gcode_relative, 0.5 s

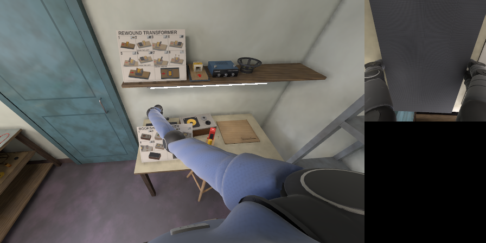R 1001 -126 800, 1 0 -100, -96 27 -1, 152, tips 0 -103 169, 15 104 170, -15 104 170. Base. Head -20 44. Camera 136 -31 1754, 67 -24 -70, -34 -94 0

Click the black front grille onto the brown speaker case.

G91 G1 X-0.6 Y-2.1 Z67.9 A0.0 B0.0 C0.0 S151.7
